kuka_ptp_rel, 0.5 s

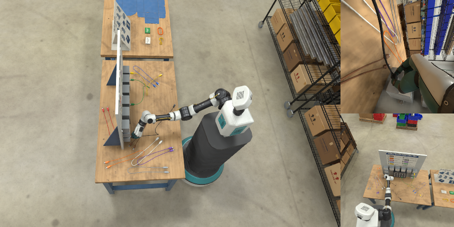R joints 45 2 55 39 -59 -103, 706 -170 71, 64 -11 -76, 18 98 1, 1, tips 16 36 123, 17 59 126, 7 45 63, -10 43 56, -22 42 51. Torso joints 359. Base. Camera 824 570 1968, -22 -41 -88, -96 27 12

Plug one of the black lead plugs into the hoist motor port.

PTP_REL {A1 -2.15, A2 -0.46, A3 3.81, A4 -1.12, A5 -1.06, A6 1.51}
GRIP(0.0)
SET_index({index_x 0.0, index_y -1.0, index_z -0.3})
